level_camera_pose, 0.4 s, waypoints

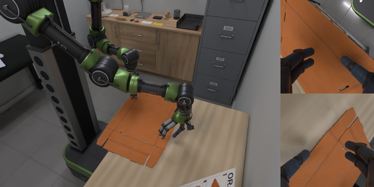R 110 740 568, -48 85 -23, -76 -53 -37, 68, tips 0 -43 145, 12 42 146, -12 42 146. L -66 747 871, 5 83 -56, -7 56 82, 50, tips 0 34 145, 12 -33 147, -12 -33 147. Base. Camera 1595, -2 64 76, 100 4 0
R527685392452585477424447463068t500500500i500500500m500500500 L484687468505583444493556582050t500500500i500500500m500500500 B500500500

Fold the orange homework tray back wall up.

R527687393452585477424447463068t500501500 L482691469 B500501500
